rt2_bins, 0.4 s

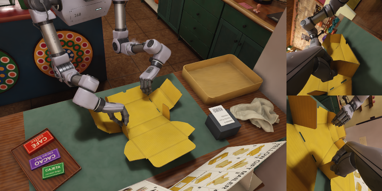R 588 -155 67, 57 7 -82, 2 99 10, 0, tips 14 41 123, 21 52 124, 5 52 126, -11 51 123, -28 48 109. L 485 77 58, 36 -20 -91, 5 98 -20, 0, tips 11 -40 123, 21 -49 125, 5 -55 126, -11 -47 122, -28 -49 110. Base. Camera 1093 -498 888, -51 47 -72, 63 77 5

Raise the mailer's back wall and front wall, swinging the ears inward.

0 118 134 123 127 101 117 255 128 128 128 128 128 128 128 128 128 128 128 128 128 128 128 133 126 124 129 149 115 255 124 128 129 128 128 128 128 126 130 128 128 128 128 128 128 128 128 128
